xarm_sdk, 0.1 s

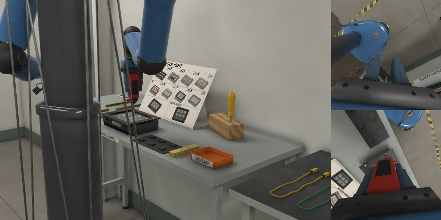R 453 65 210, 0 0 -100, -65 76 0, 46. L 169 229 116, 0 0 -100, 97 25 0, 28. Base. Camera -1061 -647 557, 91 34 -26, 35 -94 0
right.set_servo_cartesian([453.0, 64.9, 209.8, 179.9, -0.1, -139.2])
right.set_gripper_position(417)
left.set_servo_cartesian([169.2, 229.4, 115.8, -179.9, -0.1, 104.7])
left.set_gripper_position(257)
base.move(0.0, 0.0, 0.0)

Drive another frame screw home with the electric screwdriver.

right.set_servo_cartesian([452.4, 63.6, 201.7, 179.7, -0.1, -139.2])
right.set_gripper_position(328)
left.set_servo_cartesian([170.1, 229.6, 115.6, -179.9, -0.1, 104.7])
base.move(0.0, -0.1, 0.0)
